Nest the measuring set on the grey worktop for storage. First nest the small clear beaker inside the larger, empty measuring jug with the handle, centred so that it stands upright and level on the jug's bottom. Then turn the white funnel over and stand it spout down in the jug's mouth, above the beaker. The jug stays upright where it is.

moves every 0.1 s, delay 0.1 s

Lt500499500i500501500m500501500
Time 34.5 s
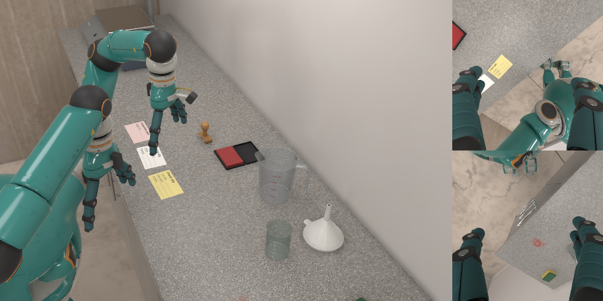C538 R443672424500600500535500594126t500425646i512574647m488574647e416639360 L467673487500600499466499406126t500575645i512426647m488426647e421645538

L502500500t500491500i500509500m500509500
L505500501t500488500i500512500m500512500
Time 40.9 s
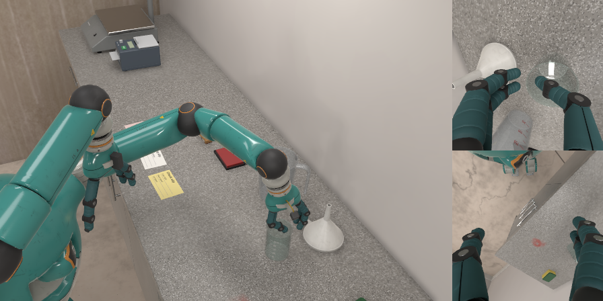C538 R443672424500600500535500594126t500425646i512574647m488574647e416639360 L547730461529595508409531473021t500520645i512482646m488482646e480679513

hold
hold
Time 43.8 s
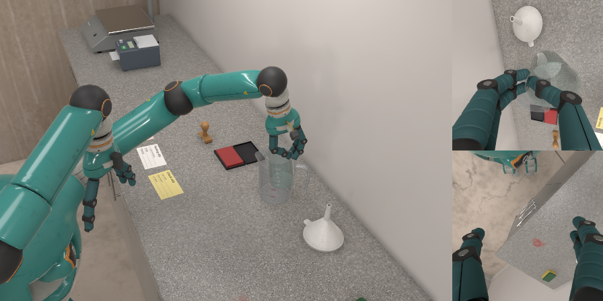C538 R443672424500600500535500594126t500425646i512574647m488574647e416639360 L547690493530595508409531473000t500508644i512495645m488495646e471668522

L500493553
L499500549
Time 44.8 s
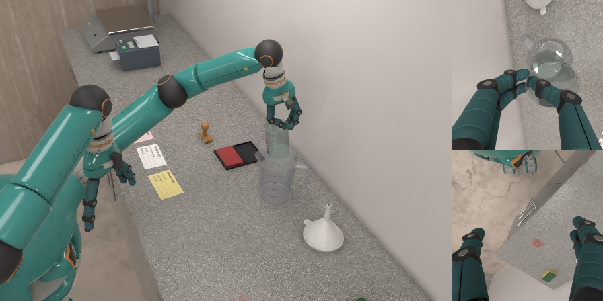C538 R443672424500600500535500594126t500425646i512574647m488574647e416639360 L547688520529595508409531473000t500508644i512495645m488495646e465668531

L502523499502503498500
L502531500502503498500
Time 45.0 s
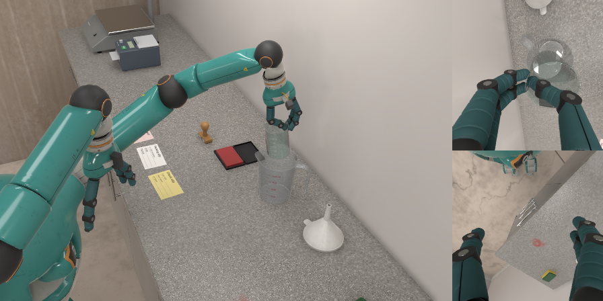C538 R443672424500600500535500594126t500425646i512574647m488574647e416639360 L547689520530595508409531474000t500508644i512495645m488495646e465669532

L502534500501503499500
L501536500
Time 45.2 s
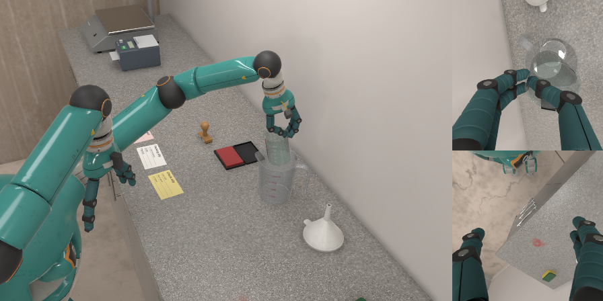C538 R443672424500600500535500594126t500425646i512574647m488574647e416639360 L548696520532594509409533477000t500508644i512495645m488495646e463672535

L500535500500500500500
L499535500500500499500
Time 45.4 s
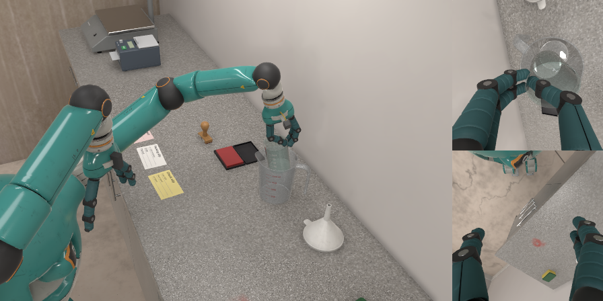C538 R443672424500600500535500594126t500425646i512574647m488574647e416639360 L548704520532594509408533478000t500508644i512495645m488495646e462674538

L498535500500500499500
L498531500
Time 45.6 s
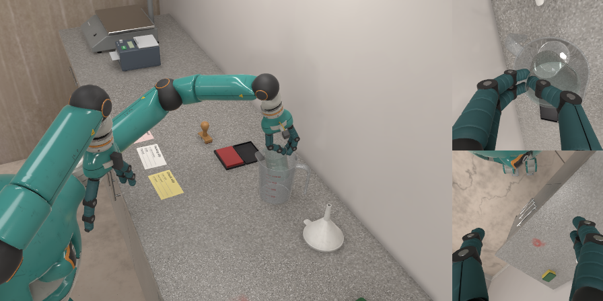C538 R443672424500600500535500594126t500425646i512574647m488574647e416639360 L548712520533594509409534478000t500508644i512495645m488495646e460677541

L498525500
L498519499
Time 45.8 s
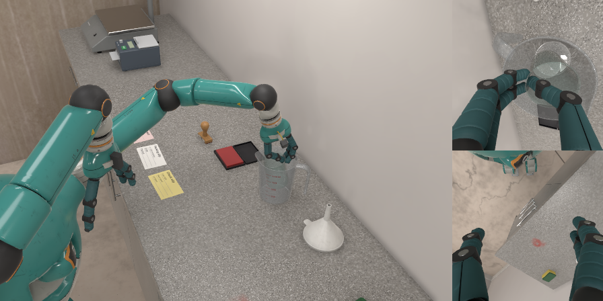C538 R443672424500600500535500594126t500425646i512574647m488574647e416639360 L547720520533594509409534478000t500508644i512495645m488495646e459678543

L499513499500500501500
L500510500500500502500
